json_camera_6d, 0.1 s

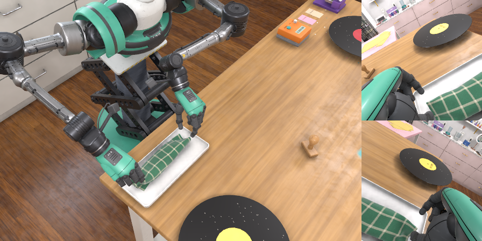R -134 159 1040, 21 56 80, 75 43 -50, 21, tips 15 22 124, 15 72 125, 6 44 75, -10 41 66, -22 39 59. L 20 30 1157, -8 80 60, -72 -46 52, 22, tips 15 -21 124, 15 -72 125, 6 -44 74, -10 -40 66, -22 -39 60. Base. Camera 1773, 0 -64 -77
{"right": {"position": [-0.134, 0.159, 1.040], "rotation": [0.621, -0.710, 0.332, 0.755, 0.427, -0.498], "gripper": 0.021, "thumb": [0.015, 0.022, 0.124], "index": [0.015, 0.072, 0.125], "middle": [0.006, 0.044, 0.075], "ring": [-0.010, 0.041, 0.066], "little": [-0.022, 0.039, 0.059]}, "left": {"position": [0.020, 0.030, 1.157], "rotation": [-0.686, 0.391, -0.614, -0.723, -0.458, 0.517], "gripper": 0.022, "thumb": [0.015, -0.021, 0.124], "index": [0.015, -0.072, 0.125], "middle": [0.006, -0.044, 0.074], "ring": [-0.010, -0.040, 0.066], "little": [-0.022, -0.039, 0.060]}, "base": [0.000, 0.000, 0.000]}

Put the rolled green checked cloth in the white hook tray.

{"right": {"position": [-0.141, 0.140, 1.005], "rotation": [0.620, -0.711, 0.332, 0.756, 0.427, -0.496], "gripper": 0.021, "thumb": [0.015, 0.022, 0.124], "index": [0.015, 0.072, 0.125], "middle": [0.006, 0.044, 0.075], "ring": [-0.010, 0.040, 0.066], "little": [-0.021, 0.039, 0.059]}, "left": {"position": [0.027, -0.002, 1.131], "rotation": [-0.684, 0.393, -0.615, -0.724, -0.467, 0.508], "gripper": 0.021, "thumb": [0.015, -0.022, 0.124], "index": [0.015, -0.072, 0.125], "middle": [0.006, -0.044, 0.073], "ring": [-0.010, -0.040, 0.066], "little": [-0.022, -0.040, 0.059]}, "base": [0.000, 0.000, 0.000]}
